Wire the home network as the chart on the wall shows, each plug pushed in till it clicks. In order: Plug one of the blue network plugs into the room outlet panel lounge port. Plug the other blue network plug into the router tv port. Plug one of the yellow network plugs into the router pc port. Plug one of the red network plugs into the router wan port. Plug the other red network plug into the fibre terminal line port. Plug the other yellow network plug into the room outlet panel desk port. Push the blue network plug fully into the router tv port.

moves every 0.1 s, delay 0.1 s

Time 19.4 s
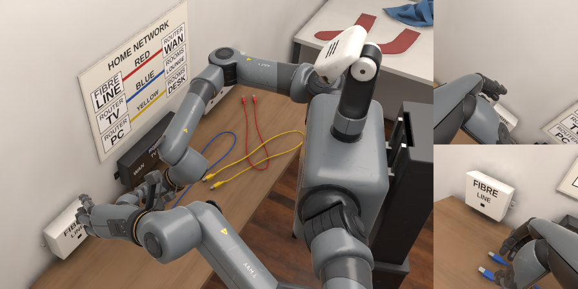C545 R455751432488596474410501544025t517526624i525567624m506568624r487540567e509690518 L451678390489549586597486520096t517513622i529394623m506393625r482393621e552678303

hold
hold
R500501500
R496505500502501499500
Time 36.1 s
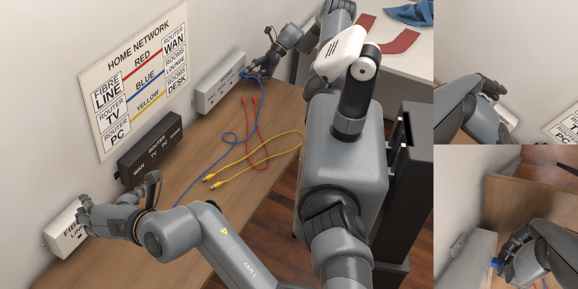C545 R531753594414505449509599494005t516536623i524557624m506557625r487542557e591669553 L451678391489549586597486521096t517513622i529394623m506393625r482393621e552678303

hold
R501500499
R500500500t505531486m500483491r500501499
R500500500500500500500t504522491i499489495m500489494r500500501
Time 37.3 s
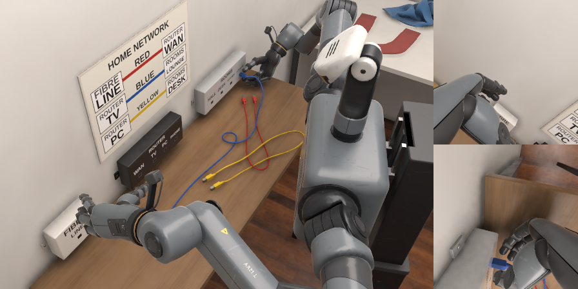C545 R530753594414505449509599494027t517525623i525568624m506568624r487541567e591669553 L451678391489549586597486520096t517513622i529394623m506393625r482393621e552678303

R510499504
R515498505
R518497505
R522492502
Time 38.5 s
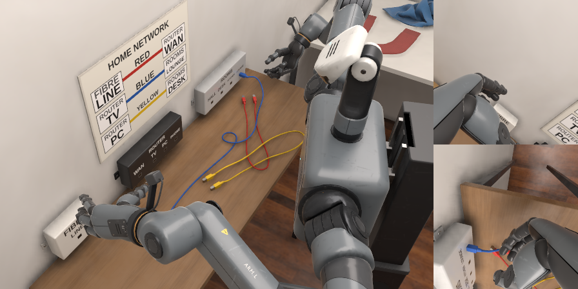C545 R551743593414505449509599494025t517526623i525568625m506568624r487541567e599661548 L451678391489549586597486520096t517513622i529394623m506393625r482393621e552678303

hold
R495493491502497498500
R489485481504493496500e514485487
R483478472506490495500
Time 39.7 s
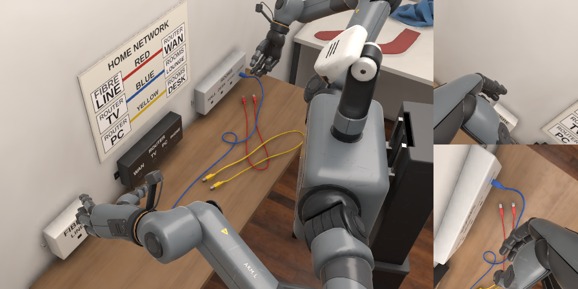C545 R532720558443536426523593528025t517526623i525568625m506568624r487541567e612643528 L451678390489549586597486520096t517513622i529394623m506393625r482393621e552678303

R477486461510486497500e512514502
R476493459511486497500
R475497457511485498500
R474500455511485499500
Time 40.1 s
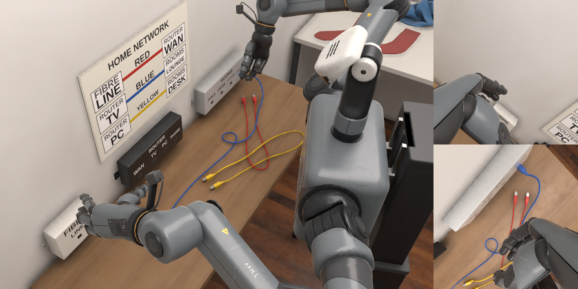C545 R522716541461551423520586547025t517526623i525568625m506568624r487541567e614646529 L451678391489549586597486520096t517513622i529394623m506393625r482393621e552679303

R475500455511486500500
R476500455511486501500
R476500456511485501500
R476501456511485501500
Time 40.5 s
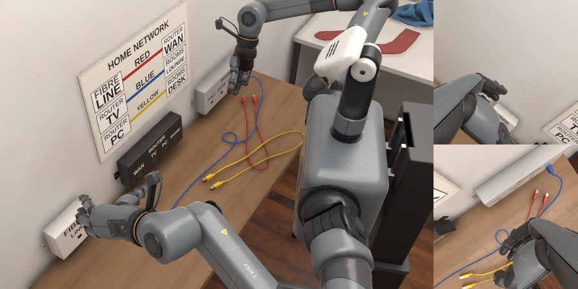C545 R512716521478564427507576565025t517526623i525568625m506568624r487541567e607647535 L451678390489549586597486520096t517513622i529394623m506393625r482393621e552679303

R475501455511486502500 L499500500
R476501456511486503500
R477501456510486503500
R477501456510486504500e433560537
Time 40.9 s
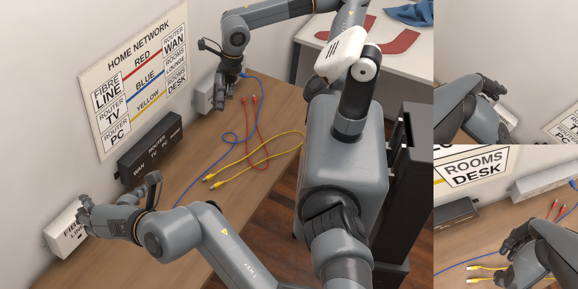C545 R502717503492576436490564577025t517526623i525568625m506568624r487541567e588659550 L451678390489549586597486521096t517513622i529394623m506393625r482393621e552679303

R476501456510486505500e422558522
R476501454510486506500
R476501452510486506500
R478503452510485506500
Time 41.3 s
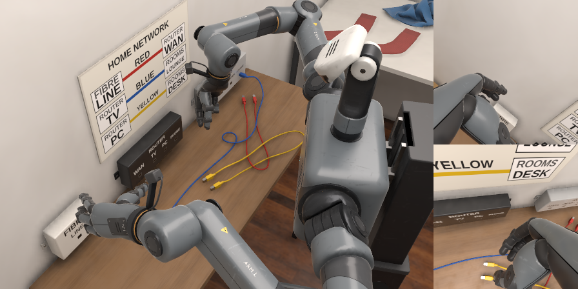C545 R492718485498585447469550581025t517526623i525568625m506568624r487541567e555680554 L451678391489549586597486521096t517513622i529394623m506393625r482393621e552678303

R479507454510485507500
R480513457509486508500
R480518458508487508500
R481524459507487508500
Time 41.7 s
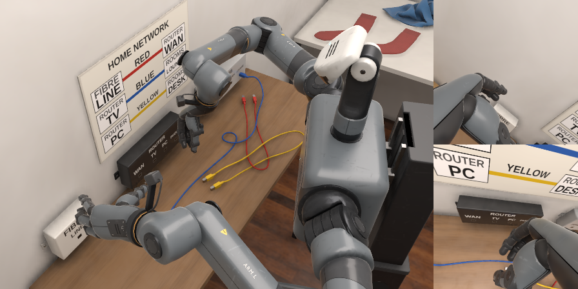C545 R482722466499591460448534578025t517526623i525568625m506568624r487541567e530685543 L451678390489549586597486521096t517513622i529394623m506393625r482393621e552678303

R481528461506487508500
R481530461506487508500
R482530461506488508500
R483530462505488509500
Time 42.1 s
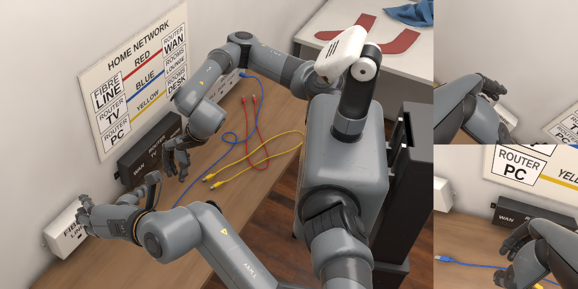C545 R473734449496595469431519569025t517526623i525568625m506568624r487541567e516689529 L451678390489549586597486520096t517513622i529394623m506393625r482393621e552678303

R482530462504487509500
R483528465504488509500
R485525469503489508500
R489519477502492506500
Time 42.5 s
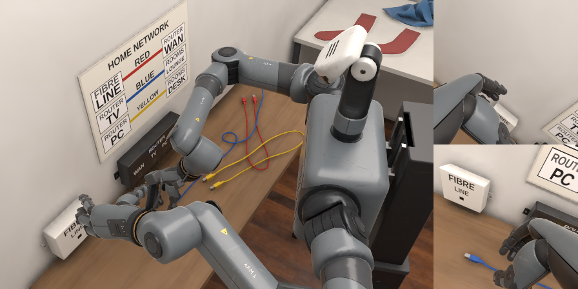C545 R465746433488596475418505557025t517526623i525568625m506568624r487541567e509693517 L451678390489549586597486520096t517513622i529394623m506393625r482393621e552678303

R493513485501495504500
R496507494500497502500
R499503499
hold
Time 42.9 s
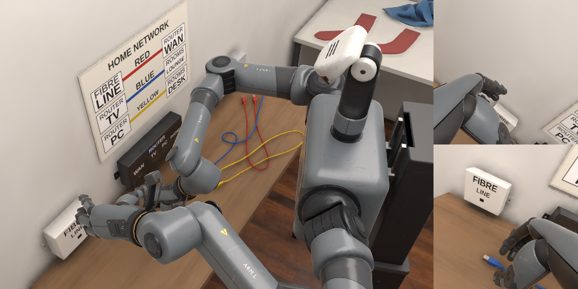C545 R462751427485596476414500551025t517526623i525568625m506568624r487541567e507694513 L451678390489549586597486520096t517513622i529394623m506393625r482393621e552678303

hold
hold
hold
R496505500501500499500
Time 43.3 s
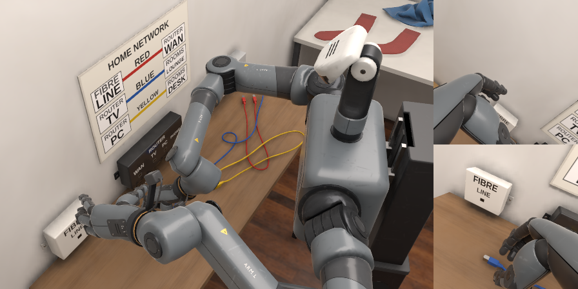C545 R462751427485596475414500551025t517526623i525568625m506568624r487541567e507694513 L451678390489549586597486520096t517513622i529394623m506393625r482393621e552678303

R491511501503500498500
R488516501504500498500
R486519501504500498500
R488519501503500498500
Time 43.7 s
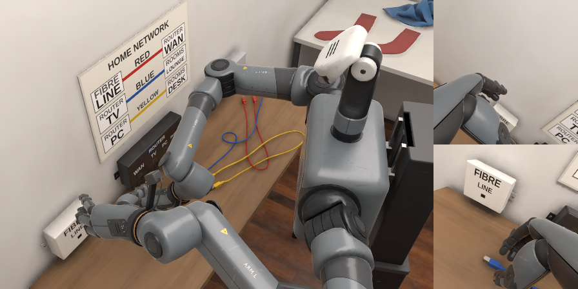C545 R458757428488597480414500551025t517526623i525568625m506568624r487541567e506696510 L451678390489549586597486520096t517513622i529394623m506393625r482393621e552678303

R492517501503500499500
R496514500e500509496
R499511500
R500507500
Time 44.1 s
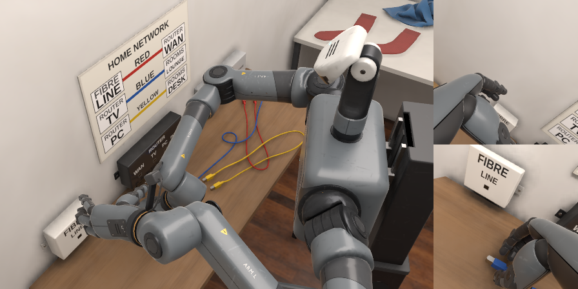C545 R455764428490598483414500551025t517526623i525568625m506568624r487541567e506699508 L451678390489549586597486520096t517513622i529394623m506393625r482393621e552678303

R500505501500500500500
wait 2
Rt500502500i500497500m500499501
Rt500504500i500495500m500497501
R501503500t500504500m500497501
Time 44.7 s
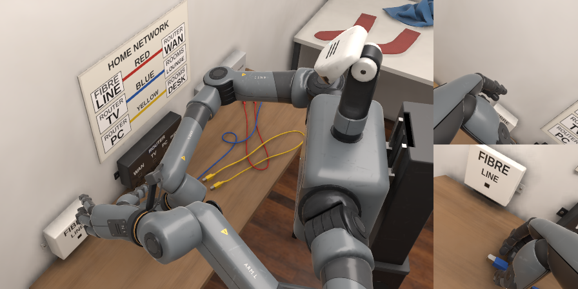C545 R455764428489598483414499551023t517527623i525566625m506566624r487541567e506700508 L451678390489549586597486520096t517513622i529394623m506393625r482393621e552678303

Rt500504500i500495500m500496501
Rt500504500i500495500m500496500
Rt500504500i500495500m500496500
Rt500504500i499495500m500495500
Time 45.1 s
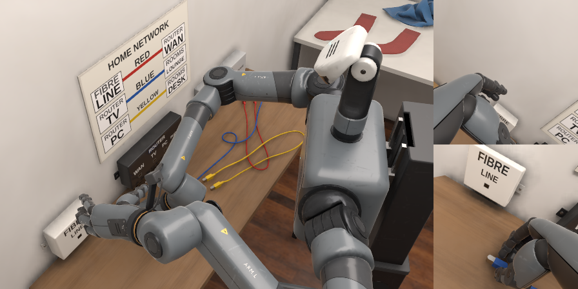C545 R455764428489598483414499551014t517532623i525560625m506563624r487541567e506700508 L451678391489549586597486520096t517513622i529394623m506393625r482393621e552678303

Rt500504500i499494500
Rt500499500i500499500m500496501
Ri500500499m500496501
Rm500496501
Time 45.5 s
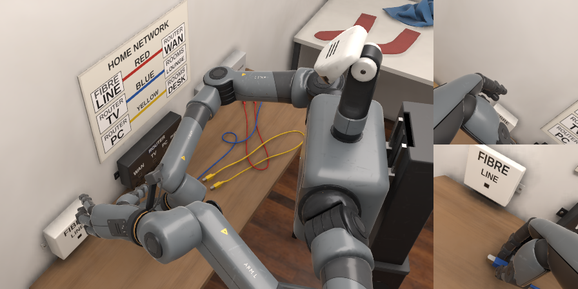C545 R455764428489598483414499551010t517532624i524558626m506559624r487541567e506700508 L451678391489549586597486520096t517513622i529394623m506393625r482393621e552678303

Rm500496500
Rt500505499i500497500m500499500
Rt501516496i499493498m500495498r500500498
Rt503525491i499488496m500491495r500500497
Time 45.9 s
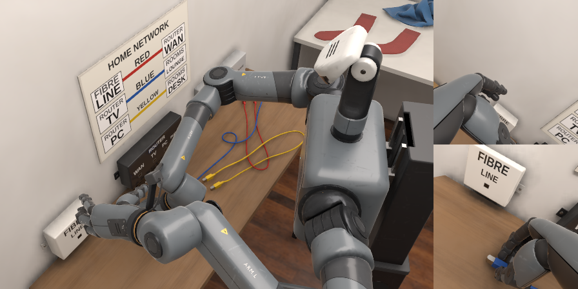C545 R455764428489598483414499551009t517532624i524558625m506557624r487541567e506700508 L451678391489549586597486520096t517513622i529394623m506393625r482393621e552678303

Rt503526490i499487495m500489495
Rt503525490i499486495m500488495r500500497
Rr500500497
Ri499486494
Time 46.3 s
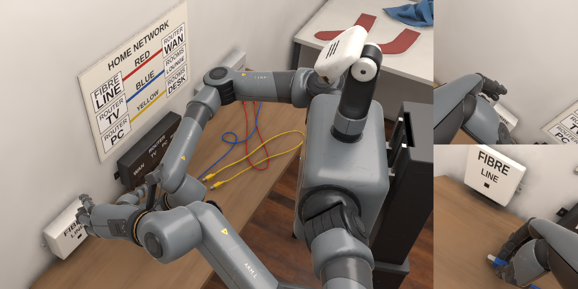C545 R455764428489598483414499551005t516535623i524557625m506556624r487541563e506700508 L451678391489549586597486520096t517513622i529394623m506393625r482393621e552678303

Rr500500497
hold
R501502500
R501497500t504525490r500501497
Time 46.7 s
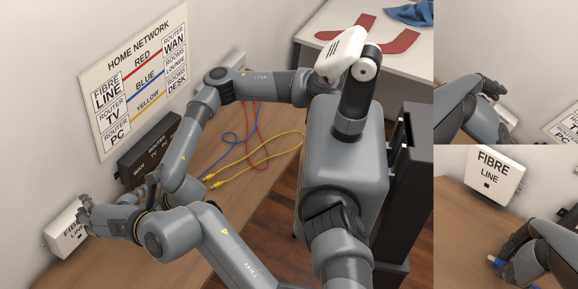C545 R455764428489598483414499551005t516535623i524557624m506556624r487541560e506700508 L451678391489549586597486520096t517513622i529394623m506393625r482393621e552678303

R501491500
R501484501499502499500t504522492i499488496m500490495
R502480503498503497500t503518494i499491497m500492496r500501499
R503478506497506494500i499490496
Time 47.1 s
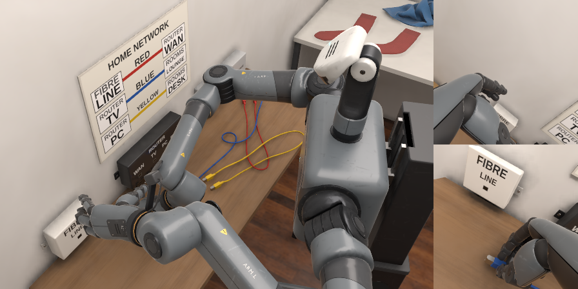C545 R456760428490598482415501552005t516535623i524557625m506555624r487542557e506697509 L451678390489549586597486520096t517513622i529394623m506393625r482393621e552678303

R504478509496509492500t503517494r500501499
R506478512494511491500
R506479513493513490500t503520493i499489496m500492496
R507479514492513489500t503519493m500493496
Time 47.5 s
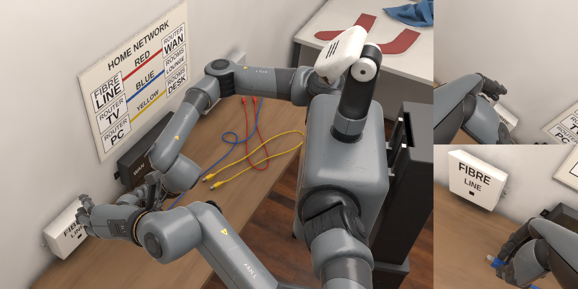C545 R458750432499597475424515563005t516535623i524557625m506555624r486543556e507695513 L451678390489549586597486520096t517513622i529394623m506393625r482393621e552678303

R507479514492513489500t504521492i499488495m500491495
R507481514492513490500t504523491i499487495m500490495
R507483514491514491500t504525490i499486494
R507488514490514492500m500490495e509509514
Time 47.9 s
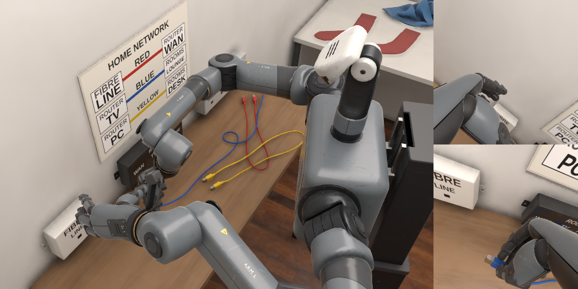C545 R461741438507593463441534574005t516535623i524557625m506555624r486543556e510695519 L451678390489549586597486520096t517513622i529394623m506393625r482393621e552678303

R508493514490513492500t504522491i499487495m500491495
R508497515490513492500t504520493i499488496m500492496
R508498515489513492500t503517494i499490496m500493497
R508499514489513493500
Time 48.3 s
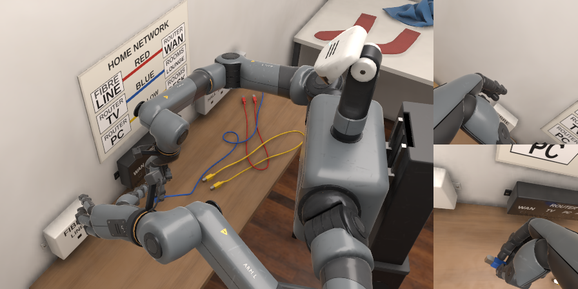C545 R465738444508585447462551577005t517535623i524557625m506555624r486543556e515700526 L451678390489549586597486520096t517513622i529394623m506393625r482393621e552679303

R508499514489513494500
R509500514488513495500
R509500514488513495500
R509500514488514496500
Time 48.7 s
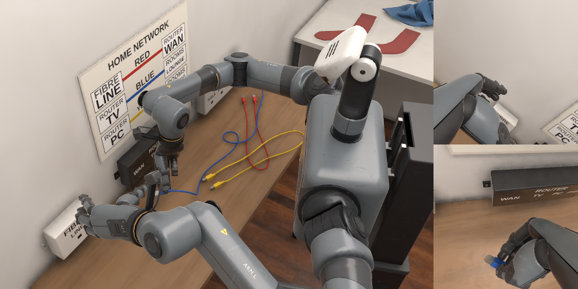C545 R468738449502574432482567572005t517535623i524557625m506556624r486543556e523704534 L451678390489549586597486520096t517513622i529394623m506393625r482393621e552679303

R509499514487514496500
R509499514487513497500
R509500513487513498500t503518494i499488496m500492496
R510500513487513499500t503517494i499489496m500493496
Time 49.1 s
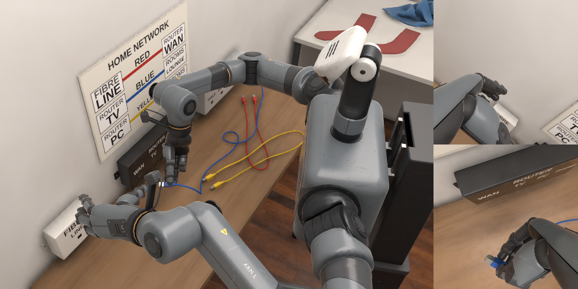C545 R472737454490560420499580560005t517535623i524557625m506556624r486543556e535709542 L451678390489549586597486520096t517513622i529394623m506393625r482393621e552679303

R510500514487513499500
R510502514487513499500
R510504513487513500500
R510509513487513501500
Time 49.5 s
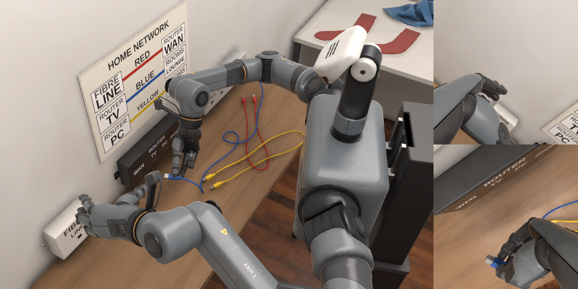C545 R476737460474544414510590542005t517535623i524557625m506555624r486543556e551713549 L451678390489549586597486520096t517513622i529394623m506393625r482393621e552679303

R510513512487513502500
R510517512488514503500t503518493i499488495e545511506
R510519513488514503500t503517494i499489496
R510520513488513504500
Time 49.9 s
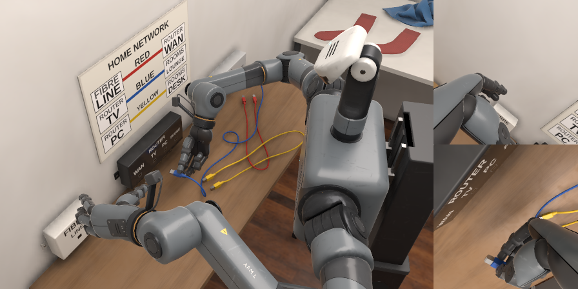C545 R479742465455526415513597523005t517535623i524557625m506555624r486543556e570717552 L451678391489549586597486520096t517513622i529394623m506393625r482393621e552678303

R510520512488513504500
R509519510489513505500t503520493i499488495m500492496
R508517509490511505500t503517494i499489495m500494497
R506512507493508503500
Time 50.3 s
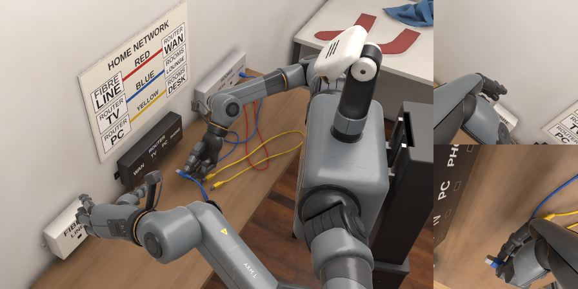C545 R482750470438508422509600503005t517535623i524557625m506555624r486543556e587720550 L451678391489549586597486520096t517513622i529394623m506393625r482393621e552678303

R503508505496505502500i499489496
R501504502
hold
R500500500500501500500
